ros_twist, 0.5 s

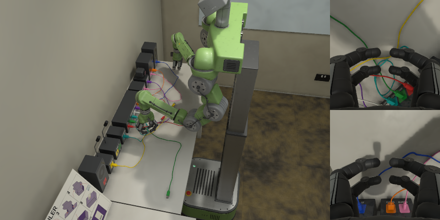R 355 -521 925, 0 0 -100, -1 100 0, 14, tips 19 -15 131, 18 15 131, -18 15 131, -18 -15 131. L 401 151 930, -4 10 -99, 81 59 3, 14, tips 19 15 131, 18 -15 130, -18 -15 131, -18 15 131. Base. Camera -31 1261 2249, 20 -69 -70, -97 -24 -4

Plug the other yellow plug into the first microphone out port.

right_twist: {linear: {x: 0.000, y: 0.000, z: 0.000}, angular: {x: 0.00, y: 0.00, z: 0.00}}
right_gripper: {position: 0.015}
right_thumb: {thumb_x: 0.000, thumb_y: 0.000, thumb_z: 0.000}
right_index: {index_x: 0.000, index_y: 0.000, index_z: 0.000}
right_middle: {middle_x: 0.000, middle_y: 0.000, middle_z: 0.000}
right_ring: {ring_x: 0.000, ring_y: 0.000, ring_z: 0.000}
left_twist: {linear: {x: -0.059, y: -0.221, z: -0.001}, angular: {x: -0.05, y: 0.00, z: -0.85}}
left_gripper: {position: 0.014}
left_thumb: {thumb_x: 0.000, thumb_y: 0.000, thumb_z: 0.000}
left_index: {index_x: 0.000, index_y: 0.000, index_z: 0.000}
left_middle: {middle_x: 0.000, middle_y: 0.000, middle_z: 0.000}
left_ring: {ring_x: 0.000, ring_y: 0.000, ring_z: 0.000}
cmd_vel: {linear: {x: 0.000, y: 0.000}, angular: {z: 0.000}}
